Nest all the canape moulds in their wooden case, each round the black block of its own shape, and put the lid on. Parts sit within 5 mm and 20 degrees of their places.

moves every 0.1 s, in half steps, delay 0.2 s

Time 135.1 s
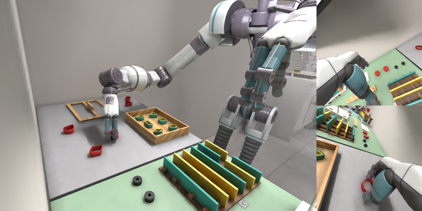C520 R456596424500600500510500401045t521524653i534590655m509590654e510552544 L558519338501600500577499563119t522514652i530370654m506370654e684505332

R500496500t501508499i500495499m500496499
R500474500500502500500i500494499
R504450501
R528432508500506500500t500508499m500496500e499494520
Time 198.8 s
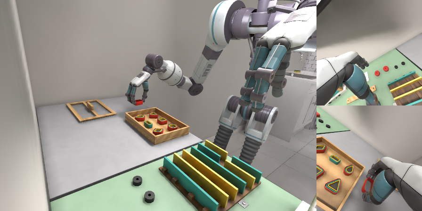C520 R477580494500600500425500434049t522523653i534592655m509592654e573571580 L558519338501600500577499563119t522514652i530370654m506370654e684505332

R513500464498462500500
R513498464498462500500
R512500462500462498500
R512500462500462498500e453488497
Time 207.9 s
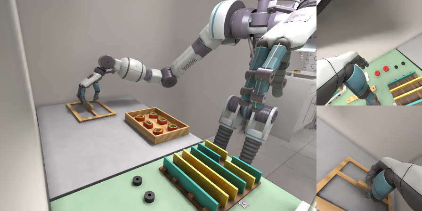C520 R405588497500600500422500437027t522534653i534582654m509581655e522556565 L558519338501600500577499563119t522514652i530370654m506370654e684506332

R500518500t500503500i500496500m500494499
R500508500t500503500i500496500m500495500
Rt500503500i500496500m500501500
Rt499504500i500495500m500502500
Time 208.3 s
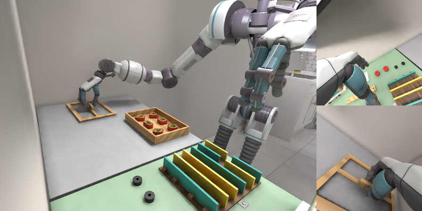C520 R404592497500600500422500437017t522538653i534577654m509574654e523557564 L558519338501600500577499563119t522514652i530370654m506370654e684506332

Rt499504500i500495500
Rt500504500i500495500
Rt500503499i500498499m500498499
Rt501511497i499495498m499494498
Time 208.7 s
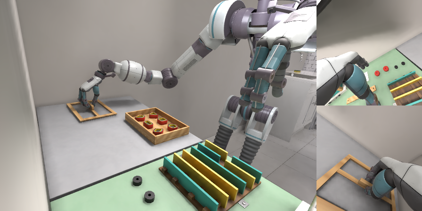C520 R405592497500600500422500437013t521541653i534573655m509576654e523557564 L558519338501600500577499563119t522514652i530370654m506370654e684506332

Rt502520493i498491496m499490496
Rt502522492i498489496m499491496
Ri498488496m500491497
R500496500
R500476500
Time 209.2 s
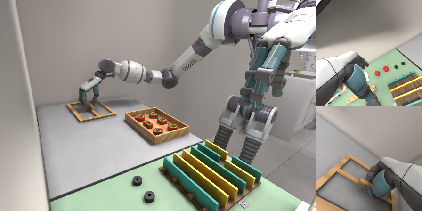C520 R405592497500600500422500437008t521544652i534572654m509573653e523557564 L558519338501600500577499563119t522514652i530370654m506370654e684506332

R502452498m499491496
R511430494
R527426490
R556448479
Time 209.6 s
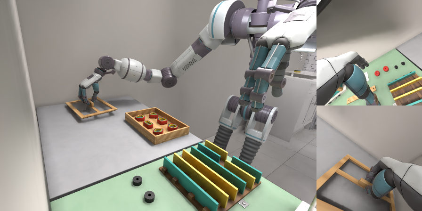C520 R405584497500600500422500437008t521544652i534572655m509573654e522555566 L558519338501600500577499563119t522514652i530370654m506370654e684505332

R582476467500502498500
R597496459e551534504
R597496459
R597498459
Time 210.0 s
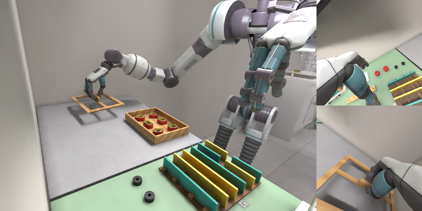C520 R418577492500600500422500438008t521544652i534572655m509573654e526557568 L558519338501600500577499563119t522514652i530370654m506370654e684506332

R595500459500502500500
R597500459
R597498459500502498500
R595498459
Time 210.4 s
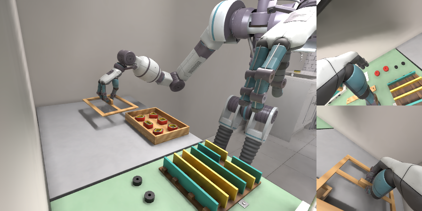C520 R442577482499600500421499439008t521544652i534572655m509573654e540565570 L558519338501600500577499563119t522514652i530370654m506370654e684505332

R595498459e549528488
R597500459500502498500e550528484
R595500459
R595498459
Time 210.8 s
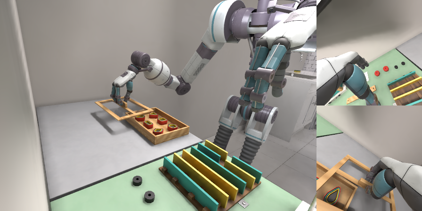C520 R462577474499600500420499440008t521544652i534572655m509573654e551571568 L558519338501600500577499563119t522514652i530370654m506370654e684505332

R595498459500502500500
R597498461
R597500461
R591500462500500498500
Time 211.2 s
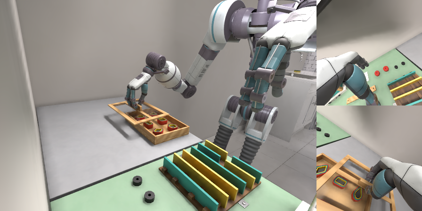C520 R480577466499600500419499441008t521544652i534572655m509573654e558574566 L558519338501600500577499563119t522514652i530370654m506370654e684505332

R583502463t504520493
R564504472500502498500
R544508481
R523510490
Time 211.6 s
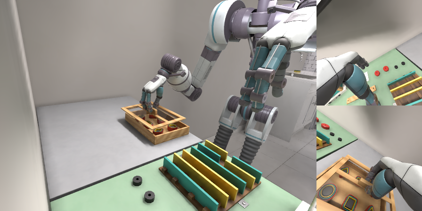C520 R499577459499600500419499441008t522544653i534572655m509573654e568578563 L558519338501600500577499563119t522514652i530370654m506370654e684505332

R508508497
R500504500
hold
hold
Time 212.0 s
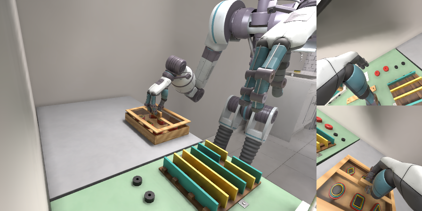C520 R504579457500600500419500442008t522544653i534572655m509573654e572579561 L558519338501600500577499563119t522514652i530370654m506370654e684505332

hold
R500504500499500504500
R500508498497502509500
R500510500
R500506500
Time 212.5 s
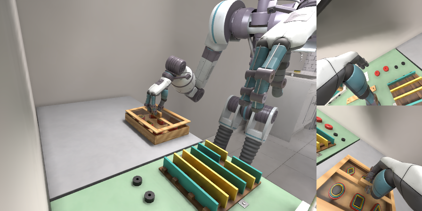C520 R503580457499600499419499442008t522544653i534572655m509573654e573579562 L558519338501600500577499563119t522514652i530370654m506370654e684505332

R500504500
R500504500
R500506500
R500506500
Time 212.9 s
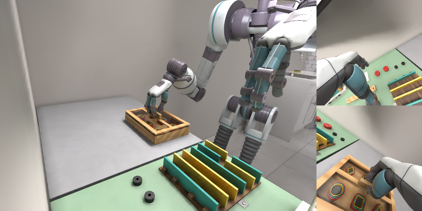C520 R503582457496600499418496442008t522544653i534572655m509573654e575579563 L558519338501600500577499563119t522514652i530370654m506370654e684505332

R500506500
R500504500
R500502500
hold
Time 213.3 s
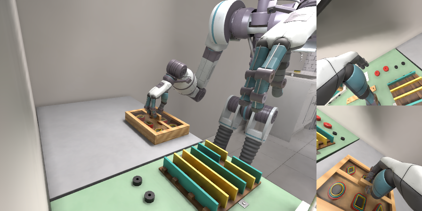C520 R503583457496600499418496442008t522544653i534572655m509573654e576579564 L558519338501600500577499563119t522514652i530370654m506370654e684505332

hold
R500504500t501510497i498494498m500495498
Rt500499500i500499500m500499500
Ri500501500m500501500
hold
Rt500500499i500501500m500501500
Ri500501500m500502500
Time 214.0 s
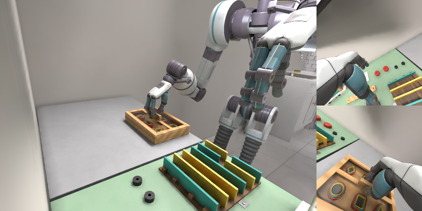C520 R503584457496600499418496442012t521541653i534574655m509574654e576579564 L558519338501600500577499563119t522514652i530370654m506370654e684505332

Rt500496500i500506500m500505500
Rt500490500i500510499m500509500
Rt500491501i500508500
Rt500495501
hold
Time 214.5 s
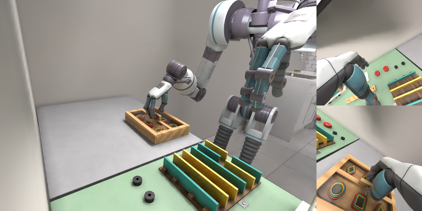C520 R503584457496600499418496442025t521535652i534581654m509581654e576579564 L558519338501600500577499563119t522514652i530370654m506370654e684505332

hold
R500490500
R500472500
R500448500
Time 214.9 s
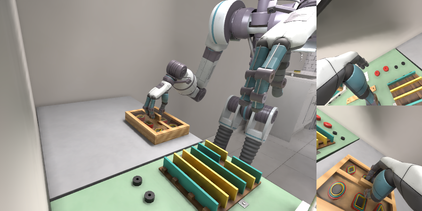C520 R503583457496600499418496442030t521533653i534583655m509584654e576579564 L558519338501600500577499563119t522514652i530370654m506370654e684505332

R500428500
R500418500
R500418500
R500432498
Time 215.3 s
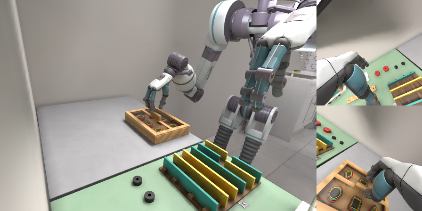C520 R503569457496600498418496443030t521533653i534583655m509584654e568579558 L558519338501600500577499563119t522514652i530370654m506370654e684505332

R498458498
hold
hold
hold
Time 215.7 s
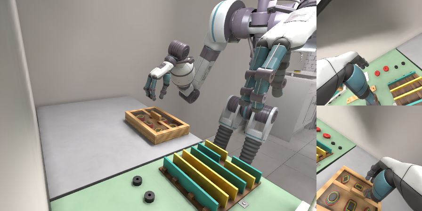C520 R503559456496600498418496443030t521533653i534583655m509584654e562579553 L558519338501600500577499563119t522514652i530370654m506370654e684505332

R500498500
hold
hold
hold
hold
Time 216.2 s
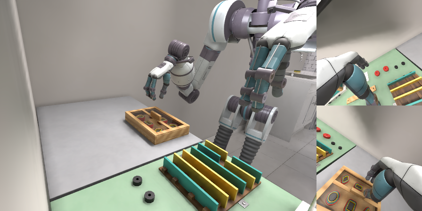C520 R503559456496600499418496442030t521533653i534583655m509584654e561579552 L558519338501600500577499563119t522514652i530370654m506370654e684505332

hold
hold
hold
hold
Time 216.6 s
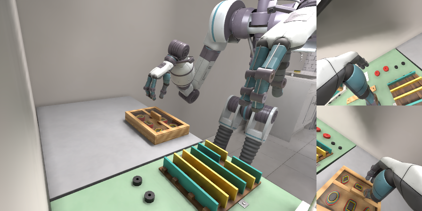C520 R503559456496600499418496442030t521533653i534583655m509584654e561579552 L558519338501600500577499563119t522514652i530370654m506370654e684505332

hold
hold
hold
hold
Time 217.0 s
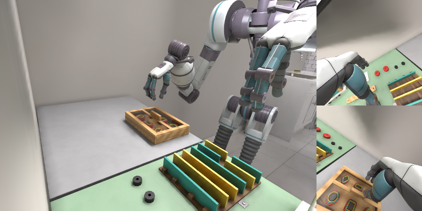C520 R503559456496600499418496442030t521533653i534583655m509584654e561579552 L558519338501600500577499563119t522514652i530370654m506370654e684505332

done
